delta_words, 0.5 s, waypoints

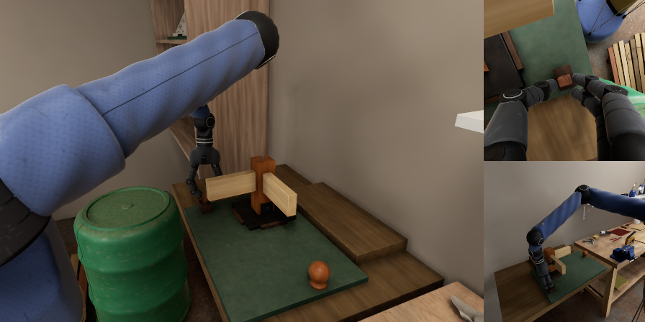R -149 537 1021, -3 98 -19, -100 -3 0, 25, tips 0 -24 177, 15 23 178, -15 23 178. Base. Camera 606, -1 38 93, 100 2 0

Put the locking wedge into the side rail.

R right 0 close 10t500503500i500498499m500491500 B500500500
